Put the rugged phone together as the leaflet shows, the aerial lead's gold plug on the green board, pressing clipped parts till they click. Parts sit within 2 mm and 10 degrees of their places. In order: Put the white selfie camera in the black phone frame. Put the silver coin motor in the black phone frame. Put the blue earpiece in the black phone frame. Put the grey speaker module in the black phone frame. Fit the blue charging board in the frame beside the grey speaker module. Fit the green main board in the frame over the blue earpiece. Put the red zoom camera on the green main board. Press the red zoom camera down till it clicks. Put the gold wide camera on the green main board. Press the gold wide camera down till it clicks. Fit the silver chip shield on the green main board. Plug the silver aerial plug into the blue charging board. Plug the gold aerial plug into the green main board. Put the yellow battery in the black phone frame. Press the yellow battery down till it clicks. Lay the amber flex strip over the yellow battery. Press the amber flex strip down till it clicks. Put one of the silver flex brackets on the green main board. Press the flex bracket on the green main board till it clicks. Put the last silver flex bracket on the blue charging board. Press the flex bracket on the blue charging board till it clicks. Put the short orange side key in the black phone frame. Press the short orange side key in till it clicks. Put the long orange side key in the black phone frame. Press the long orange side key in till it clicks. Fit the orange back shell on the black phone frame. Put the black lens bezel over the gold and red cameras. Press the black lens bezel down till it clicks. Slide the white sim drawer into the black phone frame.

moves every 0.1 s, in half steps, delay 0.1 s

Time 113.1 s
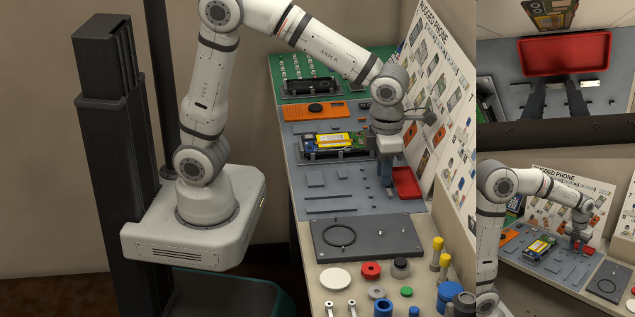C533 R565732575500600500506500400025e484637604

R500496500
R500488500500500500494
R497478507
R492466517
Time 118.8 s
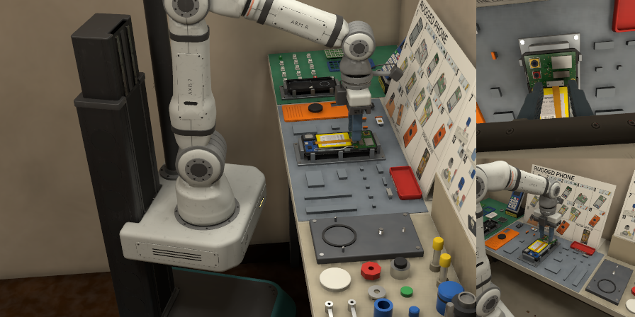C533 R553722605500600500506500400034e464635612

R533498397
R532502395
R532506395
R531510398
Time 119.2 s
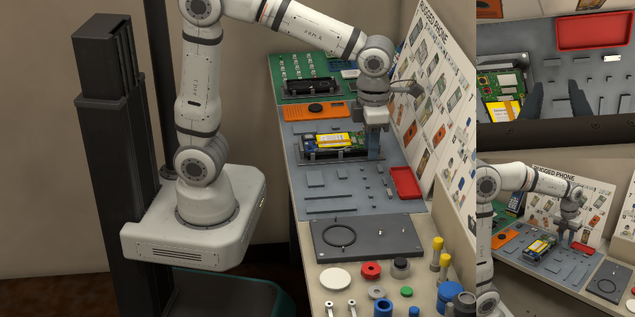C533 R561722581499600501506501400034e476636607

R528516408
R524522420
R517524449
R510524475
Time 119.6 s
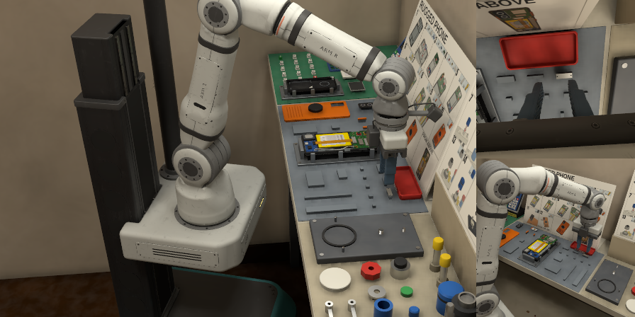C533 R566726564499600500506501400034e485638601

R502514492
hold
R500500500
hold
hold
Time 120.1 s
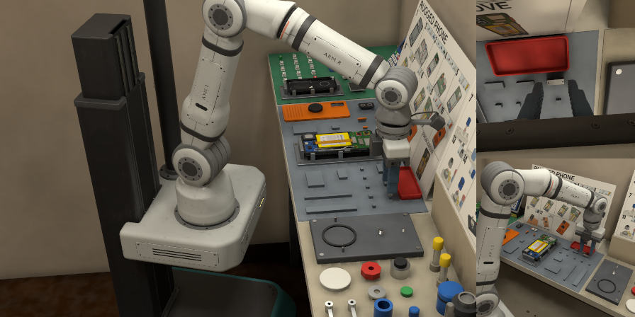C533 R566728563500600500506500400034e486638600

R500510500
R500520500
R500520500
R500514500
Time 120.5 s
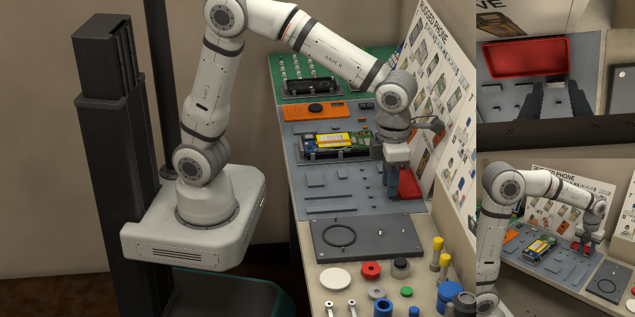C533 R566731563500600500506500400034e487639600

R500508500
hold
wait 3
R500500500500500500487
hold
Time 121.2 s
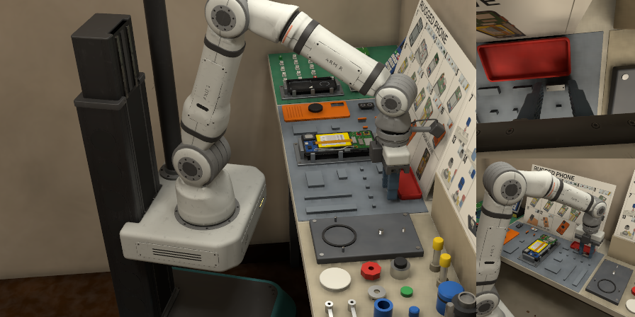C533 R566732563500600500506500400034e488639600

hold
hold
R500496500
R500488500500500500494
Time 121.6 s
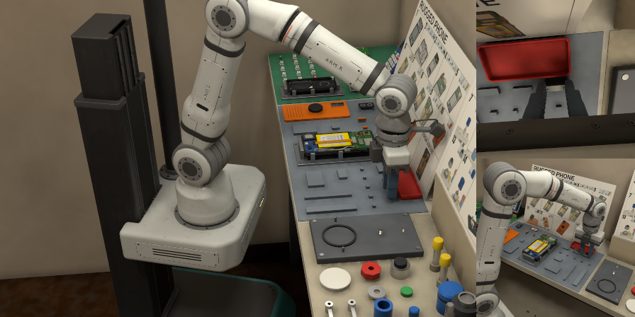C533 R566732563500600500506500400025e488639600

R494478506
R485470514
R471466533
R454468554
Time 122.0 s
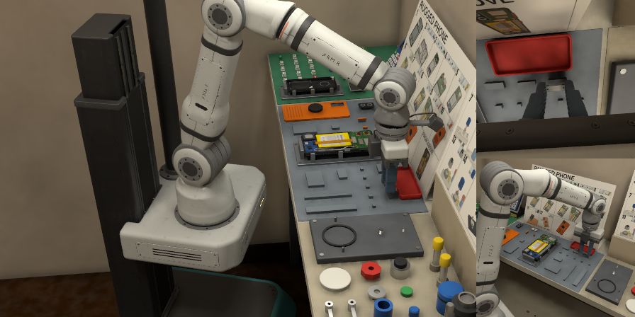C533 R564727565500600500506500400025e482637603

R441474570
R434482574
R433488577
R432492578
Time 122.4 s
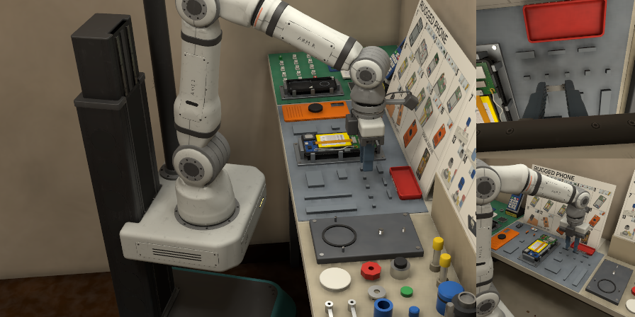C533 R552722580500600499506499400025e465635611

R432494578
R433498577
R437502572
R445504565
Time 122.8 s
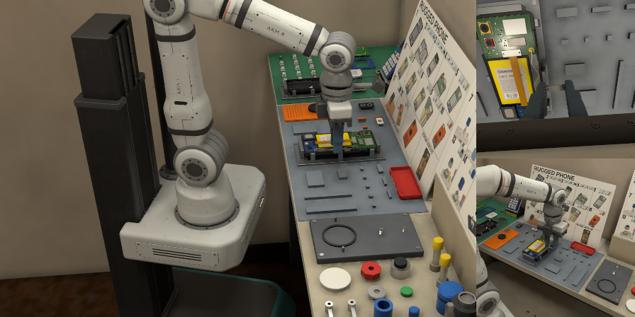C533 R537721597500600499506499400025e448636614

R458508549
R475512531
R488512515
hold
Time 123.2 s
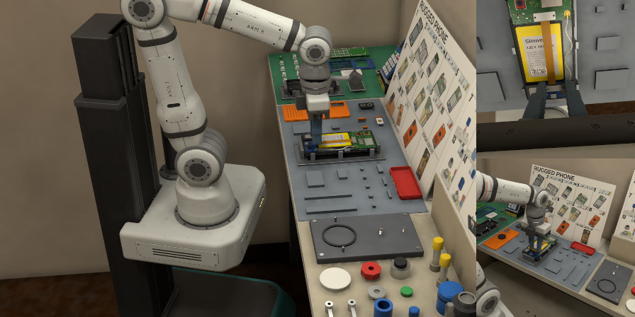C533 R529723606500600499506499400025e441637614

hold
hold
R500500500
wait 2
R500502500501500502500
R500506500499498503500
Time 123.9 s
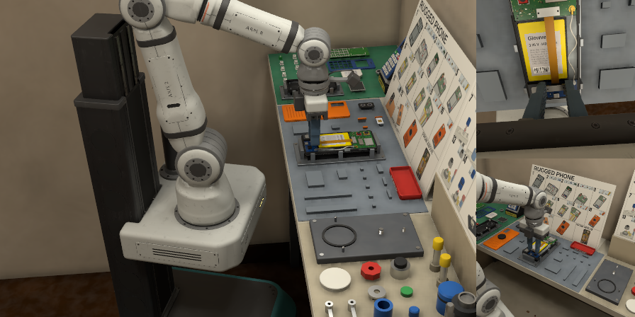C533 R529724606499600500506500400025e441637614

R501506502499498503500
R501506502
hold
hold
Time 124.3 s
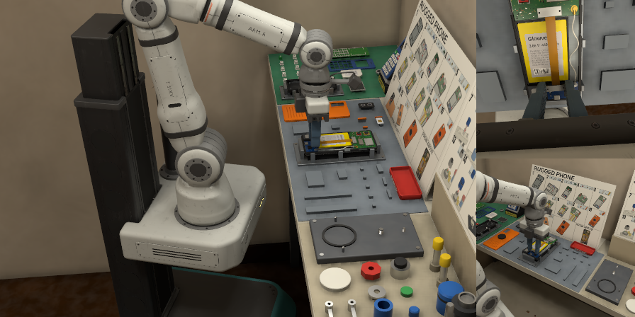C533 R529725606498600500507500400025e442637613

hold
hold
hold
R499500498500500500510
R499500498500500500504
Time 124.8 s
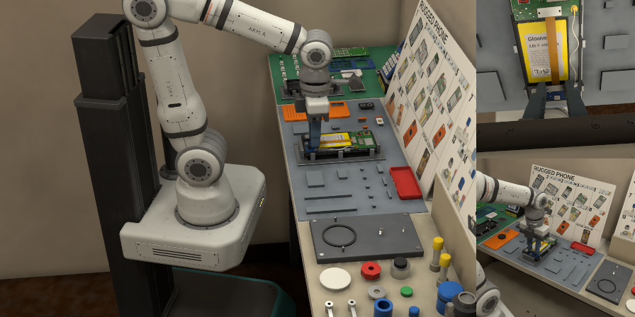C533 R529725606498600500507500400025e442637613

R500496500
R500490500
R500488493
R501490483499502498500
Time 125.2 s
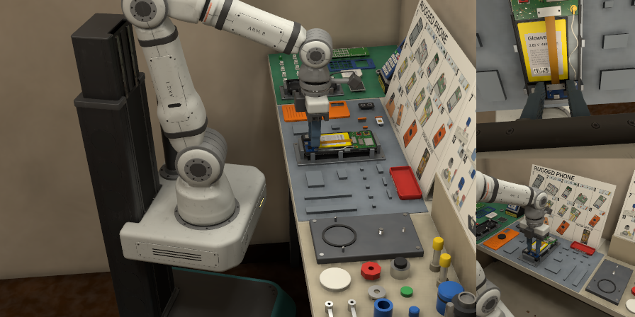C533 R529724606498600500507500400029e441637614

R502498477
R500504478499502498500
R500508486
R501508494
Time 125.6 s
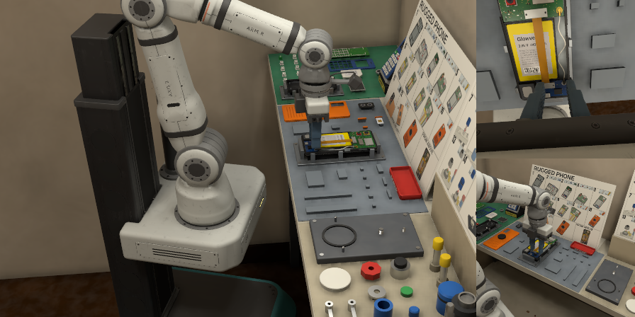C533 R529724602499600499505500400029e442637615

R502508499
R500508500
R499508498
R499512498
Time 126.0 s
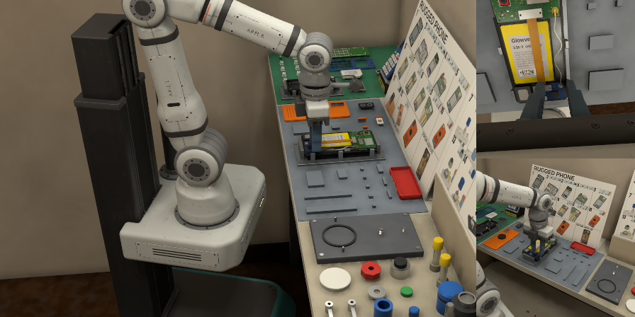C533 R530725601500600499505499400029e442637615

hold
hold
R500508500
R500504500500500500500
R500502500
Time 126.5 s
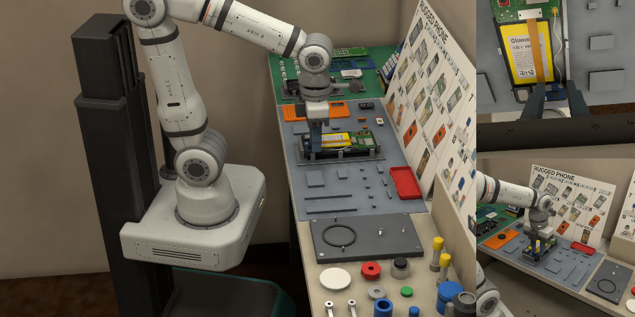C533 R530725601500600500505500400029e442637615

hold
hold
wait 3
R500492500500500500491
R502484503500504500500
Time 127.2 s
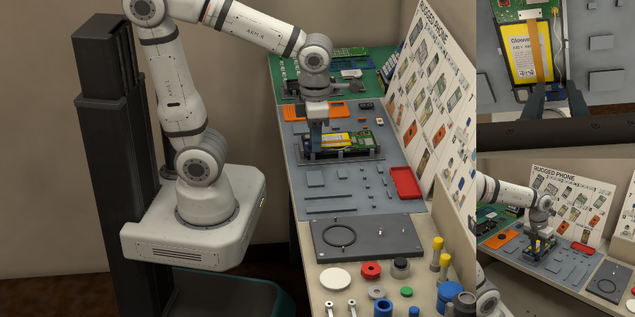C533 R530724601500600500505500400029e442637615

R518482517500526500500
R538484532500550500500
R553490544500570500500
R560494552500582500500
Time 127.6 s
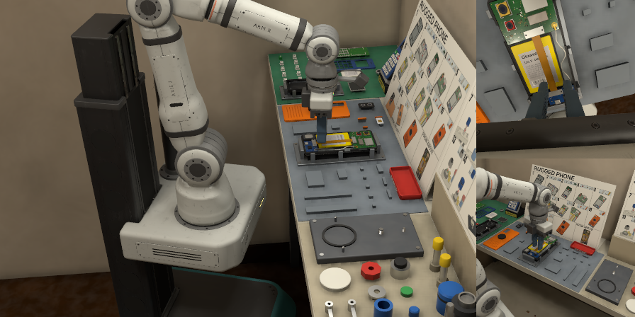C533 R536721607500600500473500404020e447636613

R564500554500588500500
R565502555500588500500
R563504557502588499500
R563508557502588499500
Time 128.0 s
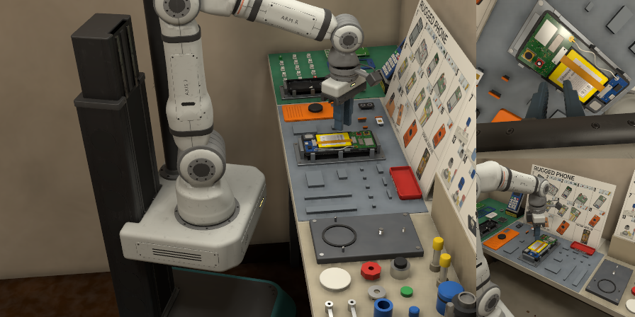C533 R550721619499600500420499439020e462635612

R561514553502586499500
R558520548502578499500
R539524534502554499500
R521524517502530499500
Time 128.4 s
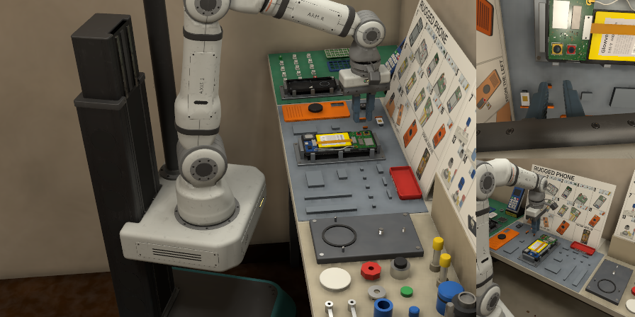C533 R561726629499600500401499489020e475636614

R508514505
hold
R500500500500500500500
hold
hold
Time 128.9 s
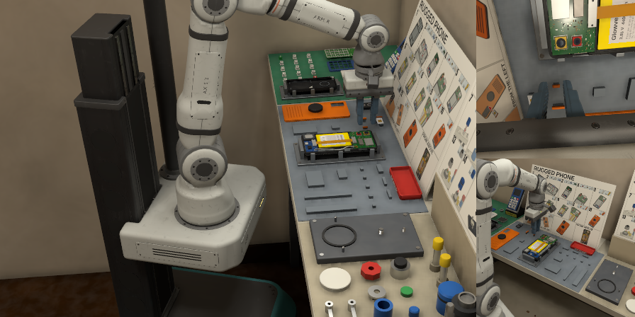C533 R562727630499600501400499494020e477636614

R499510498
R499518498
R500520500
R500516500
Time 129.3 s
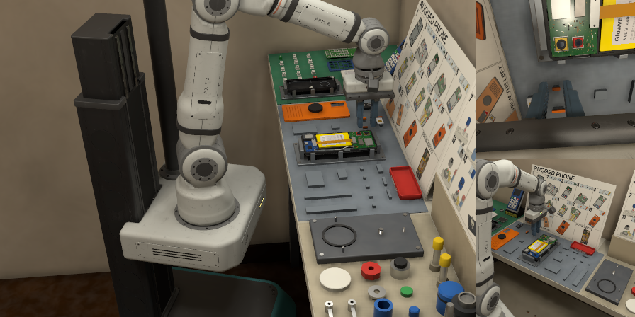C533 R562730630499600501400499494020e478636614

hold
R500502500
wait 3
R500500500500500500488
hold
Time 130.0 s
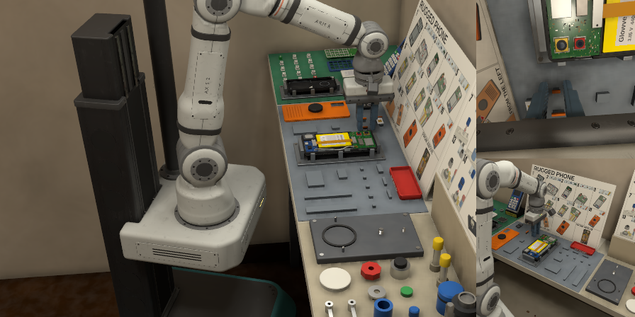C533 R562731630499600501400499494020e478636615

hold
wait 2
R500500500500500500497
R500496500500500500497
R500488500500500500497
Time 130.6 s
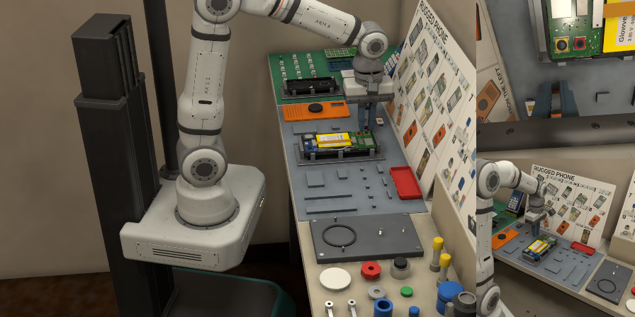C533 R562732630499600501400499494011e478636615

R497476492500500500497
R491466479500500500497
R480462458500500500497
R470466432500500500497
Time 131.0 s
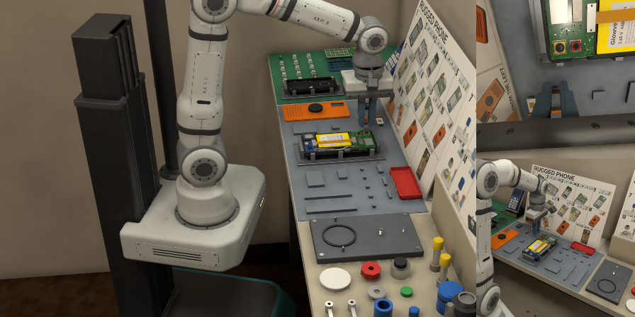C533 R561726627499600501400499494011e473635613

R461476411500500500497
R458486403500500500497
R460496409500500500497
R464504419498500501497
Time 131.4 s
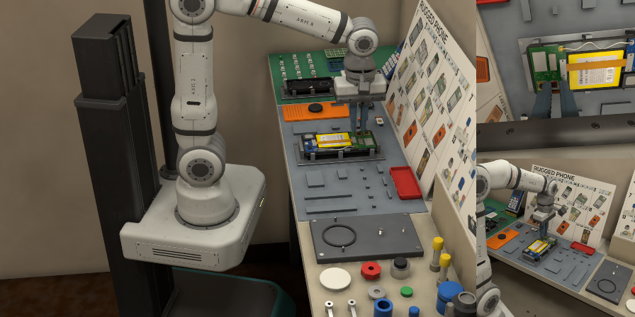C533 R553721608500600502400500494011e463635612

R471512438498500501497
R484518460498500501497
R492516481498500501504
hold
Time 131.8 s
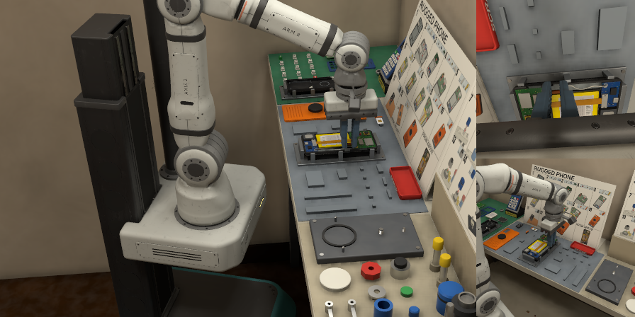C533 R548724597499600501400499494011e462635612

R499502498
hold
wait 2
R500502500
R500506500
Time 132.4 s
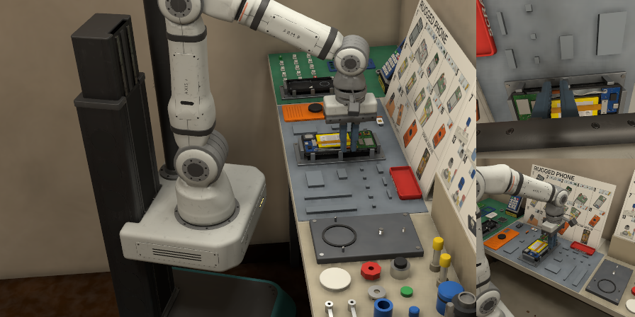C533 R548725596499600501400499494011e462635612

R500508500502500499500
R500506500
hold
hold
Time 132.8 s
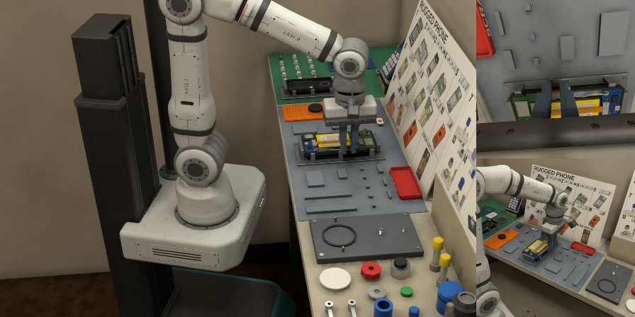C533 R548726596500600502400500494011e462635612

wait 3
R500500500500500500510
R500500500500500500504
hold
hold
R500496500
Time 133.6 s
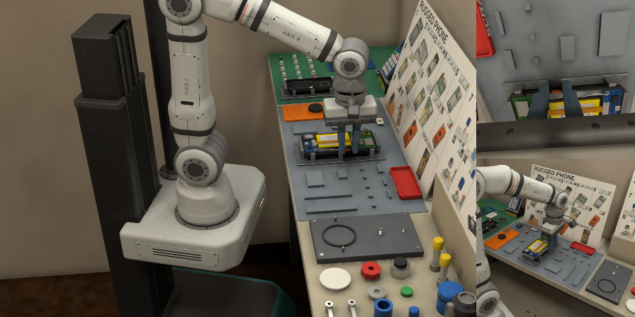C533 R548726596500600502400500494015e462635612

R500490500
R496488501498500501500
R486492500499500506500
R482498498500500507500
